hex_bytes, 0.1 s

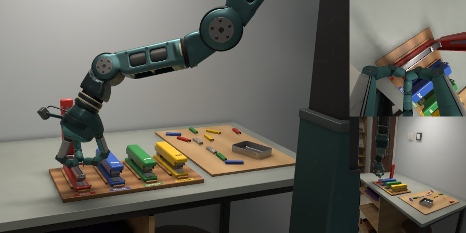R -216 402 1082, -13 94 31, 61 -17 77, 7, tips 0 -15 137, 3 2 135, -14 8 137. Base. Camera 473, 1 25 97, 100 -3 0

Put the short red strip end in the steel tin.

81E87C79C8017FC787F8D800800800800800800800800800800800800
